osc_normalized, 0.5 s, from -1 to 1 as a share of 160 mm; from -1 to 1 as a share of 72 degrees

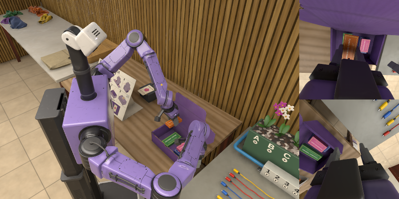R 500 -160 132, 0 1 -100, 0 -100 -1, 64. L 450 77 175, 27 14 -95, 44 -90 -1, 39. Base. Camera 217 -773 1043, 9 77 -63, 99 -15 -3

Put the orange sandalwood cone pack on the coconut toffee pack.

[0.000, 0.000, 0.000, 0.000, 0.000, 0.000, -0.35, -0.013, 0.007, -0.177, -0.001, -0.004, 0.024, 0.30, 0.000, 0.000, 0.000]
